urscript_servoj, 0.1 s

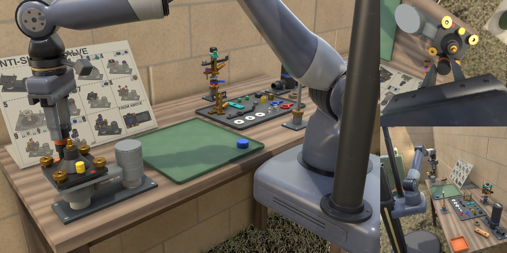R joints -58 52 45 0 84 -167, 375 511 164, 0 0 -100, -71 70 -1, 37. Torso joints 502. Base. Camera -346 723 443, 74 -56 -37, -62 -79 -4
servoj([-1.0192, 0.9038, 0.7778, -0.0052, 1.4583, -2.9112])
rq_move(170)
set_torso([0.502])
set_base([0.000, 0.000, 0.0000])

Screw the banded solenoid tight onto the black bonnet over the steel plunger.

servoj([-1.0189, 0.9052, 0.7747, -0.0053, 1.4611, -2.9121])
rq_move(207)
set_base([0.000, 0.000, -0.0001])
